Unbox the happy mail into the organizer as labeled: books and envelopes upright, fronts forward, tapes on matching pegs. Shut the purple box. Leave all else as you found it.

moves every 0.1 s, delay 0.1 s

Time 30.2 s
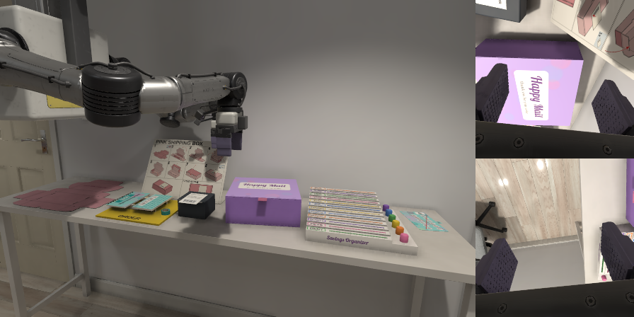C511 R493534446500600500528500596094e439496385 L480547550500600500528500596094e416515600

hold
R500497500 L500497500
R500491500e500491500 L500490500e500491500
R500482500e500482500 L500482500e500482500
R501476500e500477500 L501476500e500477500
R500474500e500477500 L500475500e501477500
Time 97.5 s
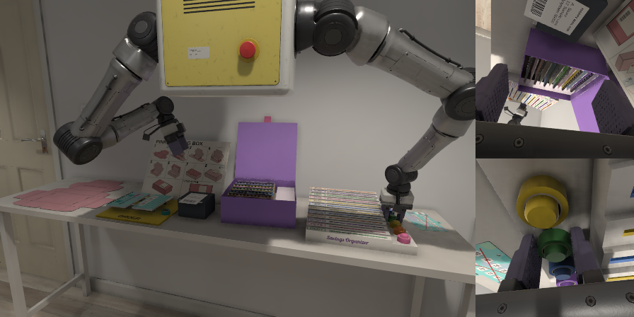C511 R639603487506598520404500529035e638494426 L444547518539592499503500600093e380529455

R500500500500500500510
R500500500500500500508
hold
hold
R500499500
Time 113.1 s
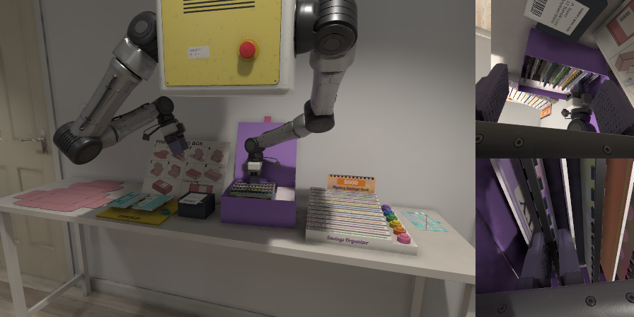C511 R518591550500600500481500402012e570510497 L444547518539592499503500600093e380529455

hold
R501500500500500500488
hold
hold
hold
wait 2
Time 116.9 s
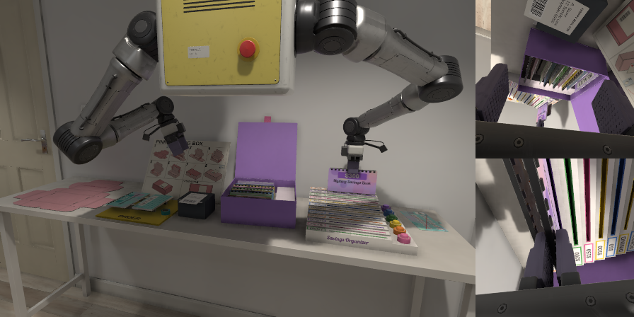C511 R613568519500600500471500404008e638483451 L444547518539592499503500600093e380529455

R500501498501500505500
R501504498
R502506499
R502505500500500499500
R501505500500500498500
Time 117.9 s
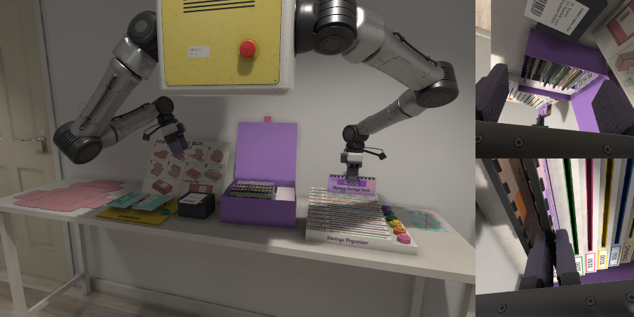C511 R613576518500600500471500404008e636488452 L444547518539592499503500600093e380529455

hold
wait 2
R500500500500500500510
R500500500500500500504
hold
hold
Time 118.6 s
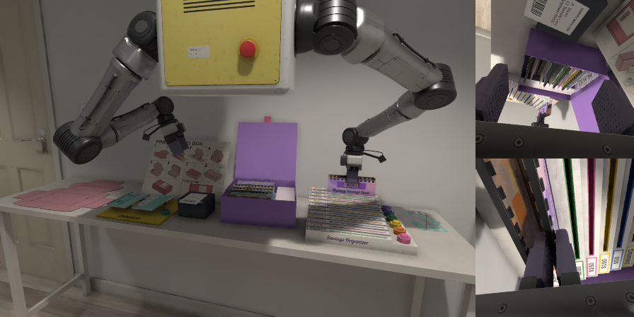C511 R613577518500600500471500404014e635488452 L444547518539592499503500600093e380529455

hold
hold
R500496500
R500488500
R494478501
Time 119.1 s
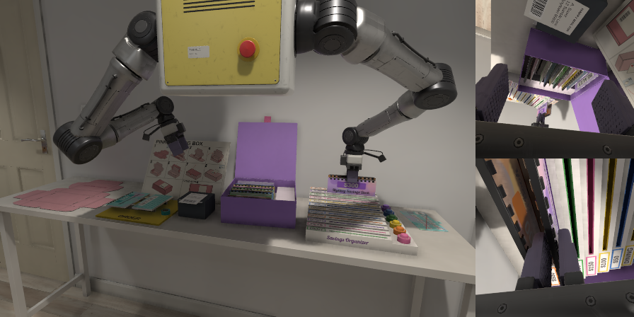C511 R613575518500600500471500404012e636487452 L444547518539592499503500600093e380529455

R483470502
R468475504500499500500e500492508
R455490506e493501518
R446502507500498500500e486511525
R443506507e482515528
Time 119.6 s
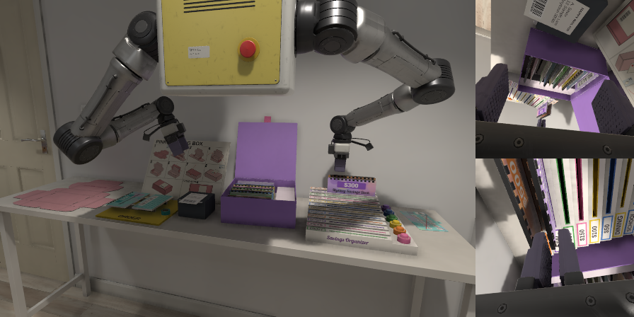C511 R594567520500600500473500404012e634486458 L444547518539592499503500600093e380529455

R444506507500498500500
R444506507
R444506507500498501500
R444506507
R444505507500498500500
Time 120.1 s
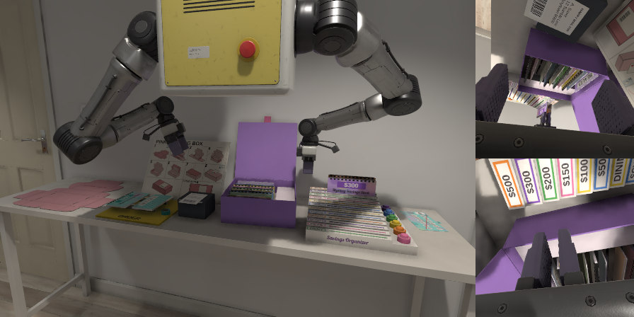C511 R564570524500600500476500403012e621496473 L444547518539592499503500600093e380529455

R444505507e466514530
R444506507500498500500e463513529
R445506507e461513526
R444506506500498500500e459513524
R444506506
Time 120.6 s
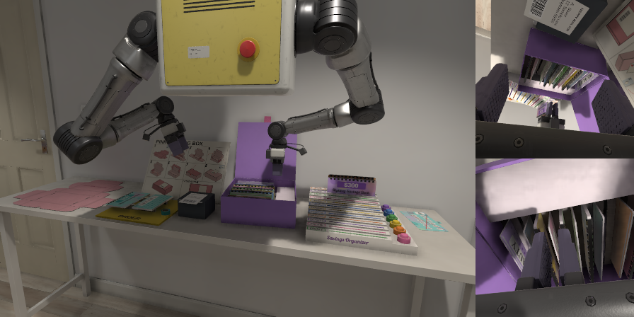C511 R533573528500600500479500402012e600503488 L444547518539592499503500600093e380529455

R449509506500499500500
R457515506500499500500
R472518503
R487517501500499501500
R498512500
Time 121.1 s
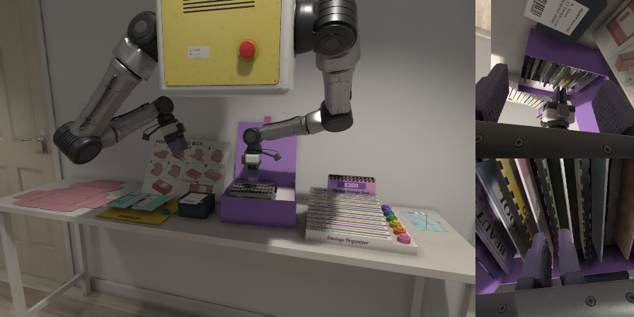C511 R514580530500600500481500402012e583510493 L444547518539592499503500600093e380529455

R501507500
hold
hold
R500500500
hold
hold
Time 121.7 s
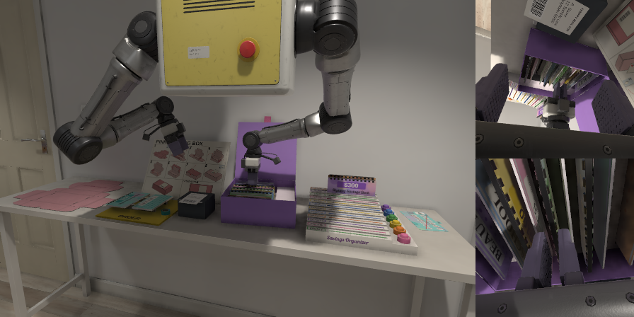C511 R514582530500600500481500402012e582511493 L444547518539592499503500600093e380529455

R500507500
R500514500
R499519500
R500519500
R501513500
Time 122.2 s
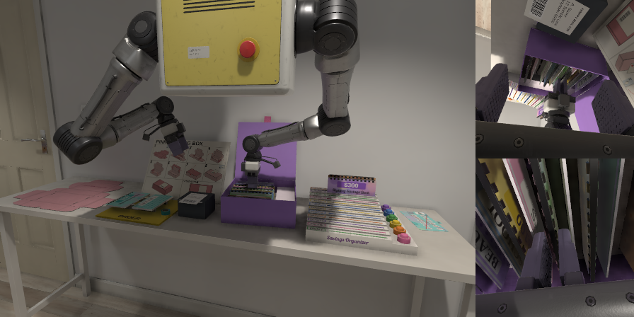C511 R514589530500600500481500402012e580514491 L444547518539592499503500600093e380529455

R501506500
hold
hold
hold
R500500500500500500488
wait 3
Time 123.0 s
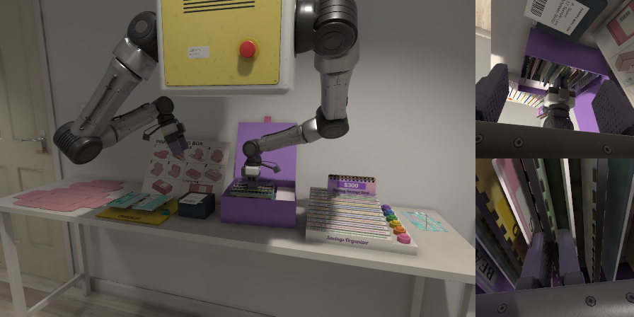C511 R514591530500600500481500402012e579514491 L444547518539592499503500600093e380529455

hold
hold
R499496500
R499488500
R500476500e509488507
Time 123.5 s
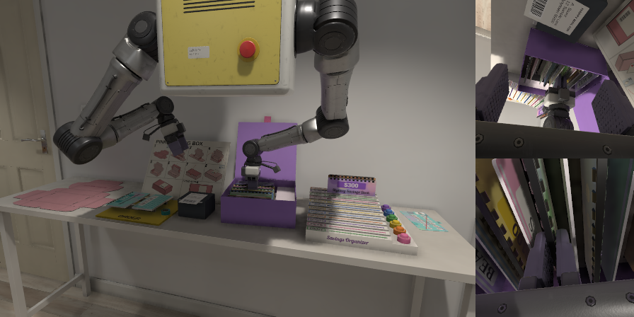C511 R514590530500600500481500402008e580514491 L444547518539592499503500600093e380529455

R501464500e512482509
R504455500e516479508
R508450499e520477507
R522457496500501499500
R539471493
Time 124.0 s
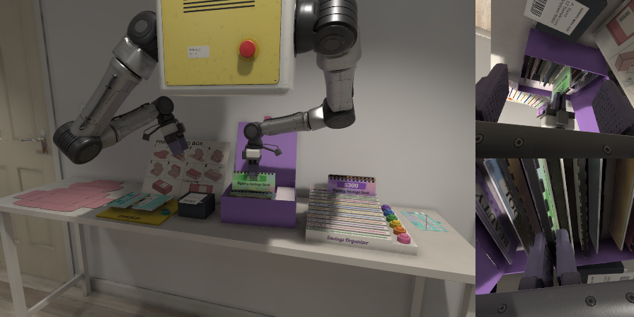C511 R517568530500600500481500402008e591503495 L444547518539592499503500600093e380529455

R551486490499502500500
R555494490
R555497490500502500500
R556497490500502500500
R556497489
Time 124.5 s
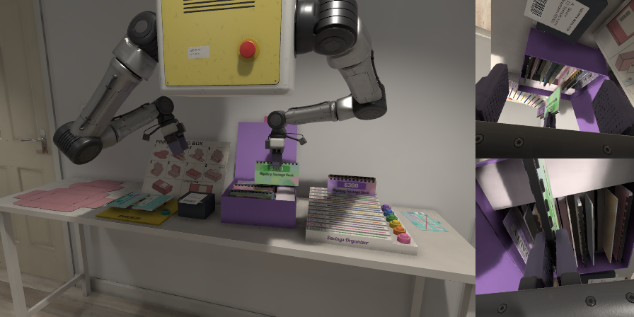C511 R544562525500600500478500403008e614496481 L444547518539592499503500600093e380529455

R556497489500502500500e536482469
R555497490
R555496490500502500500
R555496490
R556497490500502499500
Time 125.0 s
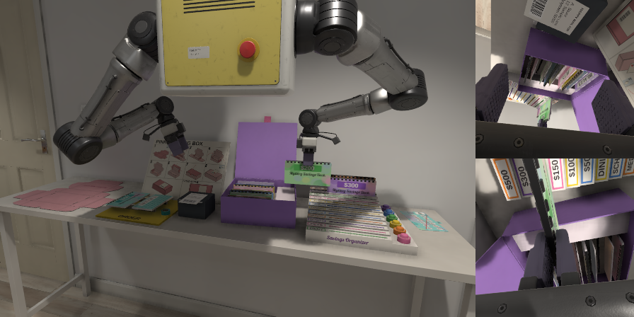C511 R574560519499600500475500403008e631487463 L444547518539592499503500600093e380529455

R556497490
R556497490500502500500
R553502490
R548512491500501500500
R535519493500501499500
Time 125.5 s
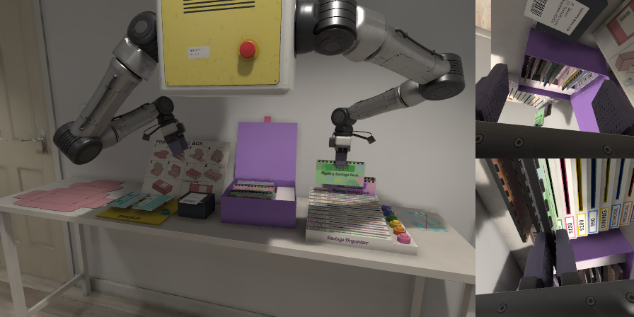C511 R604560514500600500472500404008e640481446 L444547518539592499503500600093e380529455

R518522497e499504499
R505519499e497506504
R500512501500500500500e498504504
R500506500
hold
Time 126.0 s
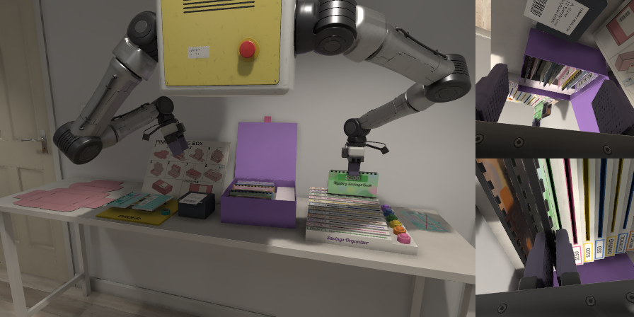C511 R611569512500600500471500404008e639483446 L444547518539592499503500600093e380529455

hold
hold
R500500499501500503500
R500501498502500504500
R502503497501500503500
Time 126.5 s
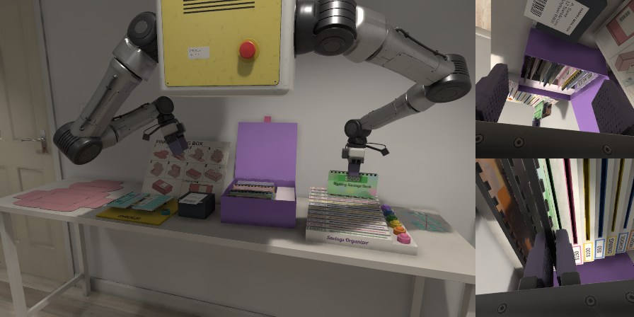C511 R611569512497600501471500404008e640483445 L444547518539592499503500600093e380529455

R502505498
R502506500
R500506500499500498500
R498511500499500497500
R497516501499500497500
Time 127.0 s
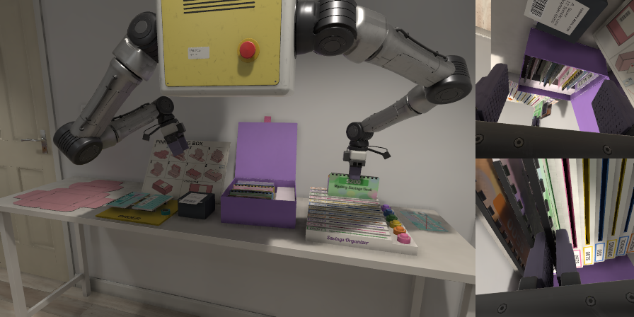C511 R612573511498600500471500404008e639485446 L444547518539592499503500600093e380529455

R497516501
R499512500500500499500
R500507500
hold
hold
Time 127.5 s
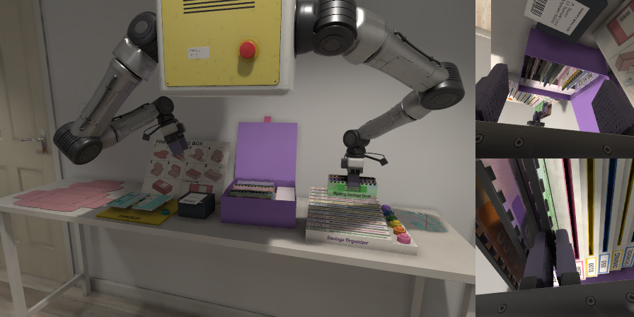C511 R611579512500600500471500404008e637488448 L444547518539592499503500600093e380529455

hold
R500500500500500500510
R500500500500500500504
hold
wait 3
R500498500
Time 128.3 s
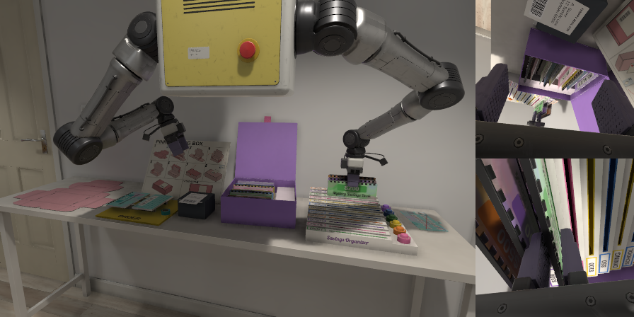C511 R611579512500600500471500404012e637488448 L444547518539592499503500600093e380529455

R500492500
R499484500
R489474499
R476469497500499500500
R461480496
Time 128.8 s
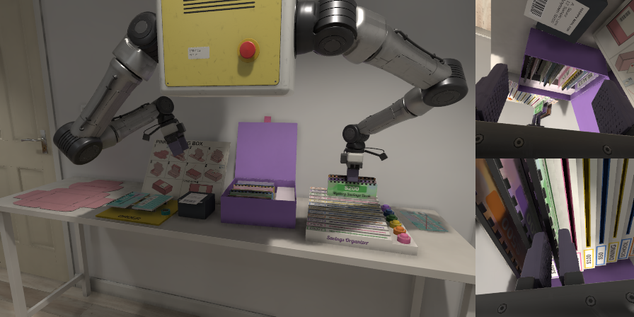C511 R608570511500600500471500404012e639484447 L444547518539592499503500600093e380529455

R449496494500499500500e493506515
R443505493500498500500
R443505494
R444505493499499500500
R444505494499498501500
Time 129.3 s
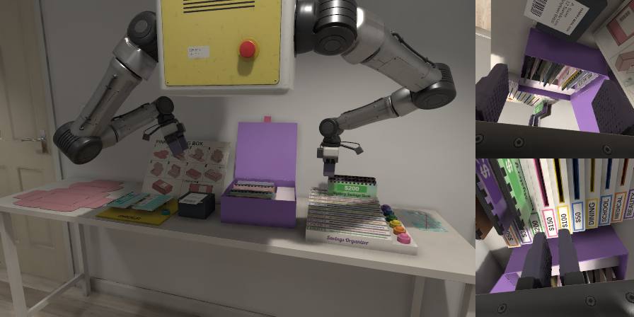C511 R580568508500600501474501404012e633491457 L444547518539592499503500600093e380529455

R443505494500498501500
R444505493500498500500
R444505493e471520528
R444505494500499500500
R444504494500498500500
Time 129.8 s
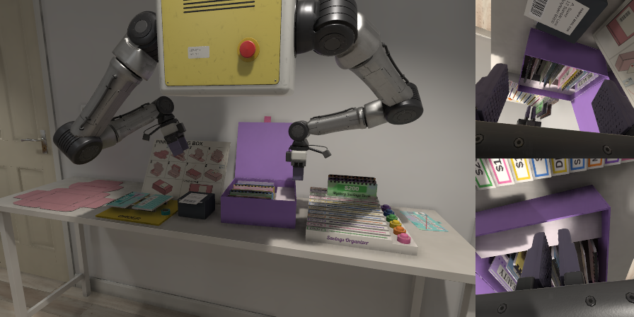C511 R550571505500600500477500403012e618503471 L444547518539592499503500600093e380529455

R444505493
R444505494500498500500
R445505494
R447507494500499501500
R453511495500499501500
